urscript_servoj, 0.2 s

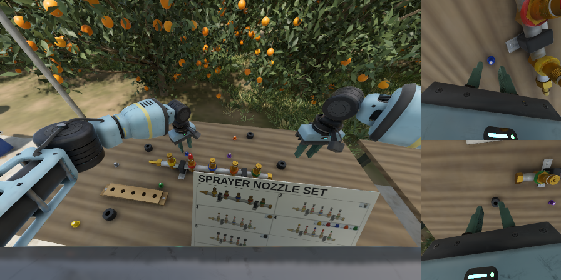R joints 120 60 -108 104 94 -81 43, 471 -341 167, 0 0 -100, 0 100 0, 34. L joints 98 15 -96 59 86 -78 85, 598 120 56, 0 0 -100, -64 77 0, 34. Torso joints 470. Base. Camera 152 0 570, 69 0 -72, 0 -100 0
servoj([2.0928, 1.0510, -1.8796, 1.8233, 1.6366, -1.4186, 0.7494]) # right
rq_move(177) # right
servoj([1.7157, 0.2660, -1.6720, 1.0347, 1.4989, -1.3576, 1.4779]) # left
rq_move(177) # left
set_torso([0.470])
set_base([0.000, 0.000, 0.0000])

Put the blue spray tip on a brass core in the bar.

servoj([2.0877, 1.0489, -1.8819, 1.8206, 1.6357, -1.4151, 0.7494]) # right
servoj([1.7120, 0.2564, -1.7037, 1.0157, 1.5182, -1.3305, 1.4694]) # left
set_torso([0.471])
set_base([0.000, 0.000, 0.0001])
